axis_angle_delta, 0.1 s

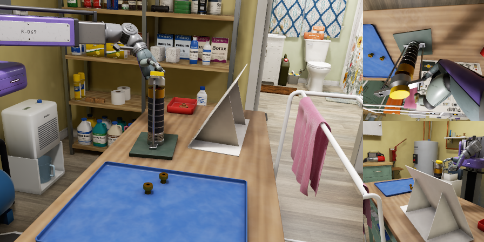R 619 275 257, 78 -62 -9, 10 26 -96, 20, tips 15 21 122, 15 74 123, 6 36 87, -8 31 78, -18 32 70. Base. Camera 908 -838 503, -17 92 -34, 98 19 5

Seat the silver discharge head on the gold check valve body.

position: -0.1 0.0 0.1; rotation: 0.05 0.95 0.31 5.6; gripper: 2.0; thumb: 0.0 0.0 0.0; index: 0.0 0.1 0.0; middle: 0.0 0.0 0.0; ring: 0.0 0.0 0.0; little: 0.0 0.0 0.1
base: 0.0 0.0 0.0
